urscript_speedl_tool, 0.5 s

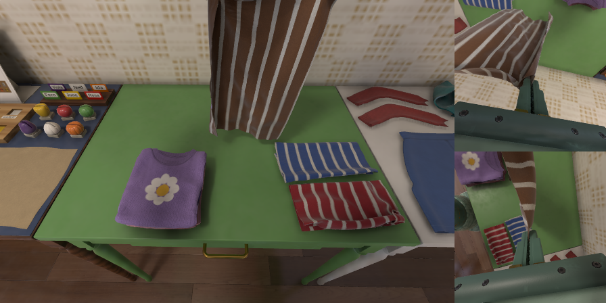R 173 88 417, -21 96 17, 1 -17 99, 2. L -35 84 412, 17 85 50, -98 12 13, 2. Base. Head 0 50. Camera 1305, 0 77 64, 100 0 0

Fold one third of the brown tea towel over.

speedl(in_tool([0.000, 0.000, 0.000, 0.00, 0.00, 0.00]), a=5) # right
rq_move(252) # right
speedl(in_tool([0.000, 0.000, 0.000, 0.00, 0.00, 0.00]), a=5) # left
rq_move(255) # left
set_base([0.000, 0.000, 0.000])
set_head([0.00, 0.00])
